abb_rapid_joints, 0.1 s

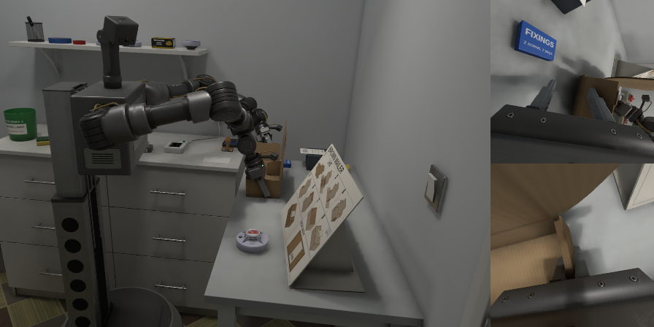R joints 107 2 -124 90 -60 -7 9, 615 -77 23, 41 -8 -91, -19 -98 0, 10. L joints 96 44 -117 76 -21 33 -39, 681 253 66, 29 -71 -64, -13 -70 70, 61. Torso joints 722. Base. Camera 415 -1417 628, 8 94 -34, 100 -7 4
T_ROB_R: MoveAbsJ [106.9,1.7,-124.2,90.4,-60.2,-7.4,9.0], vmax, fine, tool0;
T_ROB_R: g_MoveTo 9.6;
T_ROB_L: MoveAbsJ [96.4,44.2,-116.5,76.2,-21.4,32.5,-39.0], vmax, fine, tool0;
T_ROB_L: g_MoveTo 60.8;
Set_torso [722.2];
Set_base [0.0,0.0,0.0];

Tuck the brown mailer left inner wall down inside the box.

T_ROB_R: MoveAbsJ [106.5,1.3,-124.7,90.5,-60.2,-8.8,9.6], vmax, fine, tool0;
T_ROB_R: g_MoveTo 6.9;
T_ROB_L: MoveAbsJ [96.9,42.0,-115.8,81.4,-20.7,26.4,-35.0], vmax, fine, tool0;
T_ROB_L: g_MoveTo 69.8;
